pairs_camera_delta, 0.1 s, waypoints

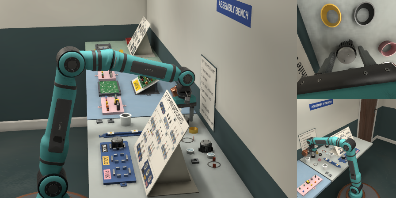R 177 103 2227, 1 94 33, -95 11 -29, 64. Base. Camera 858, -1 -95 -33

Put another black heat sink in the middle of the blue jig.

position x=+0 y=+1 z=+0 rotation rx=+0.1 ry=+0.7 rz=+0.3 grip=-22 | base forward=+0 left=+1 turn_left=+0.0
